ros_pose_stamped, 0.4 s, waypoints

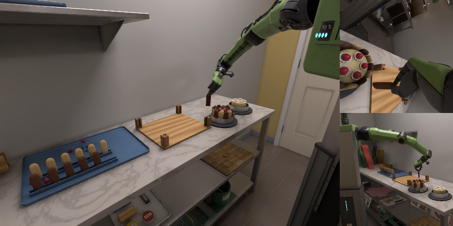R 194 -648 1005, 55 -12 -82, 19 98 -1, 0, tips 15 38 124, 16 58 125, 7 45 63, -10 43 56. Base. Camera 495 376 1323, -5 -92 -39, -100 6 -3
pose: {position: {x: 0.1941, y: -0.6480, z: 1.0055}, orientation: {x: 0.090, y: 0.951, z: -0.033, w: 0.295}}
gripper: {position: 0.0000}
thumb: {thumb_x: 0.0152, thumb_y: 0.0375, thumb_z: 0.1239}
index: {index_x: 0.0160, index_y: 0.0578, index_z: 0.1250}
middle: {middle_x: 0.0067, middle_y: 0.0452, middle_z: 0.0633}
ring: {ring_x: -0.0103, ring_y: 0.0425, ring_z: 0.0555}
base: {forward: 0.0000, left: 0.0000, turn_left: 0.000}

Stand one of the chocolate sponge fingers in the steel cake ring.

pose: {position: {x: 0.1895, y: -0.6494, z: 1.0060}, orientation: {x: 0.091, y: 0.950, z: -0.033, w: 0.296}}
thumb: {thumb_x: 0.0152, thumb_y: 0.0459, thumb_z: 0.1212}
index: {index_x: 0.0174, index_y: 0.0494, index_z: 0.1221}
ring: {ring_x: -0.0103, ring_y: 0.0422, ring_z: 0.0561}
base: {forward: -0.0004, left: 0.0000, turn_left: -0.196}
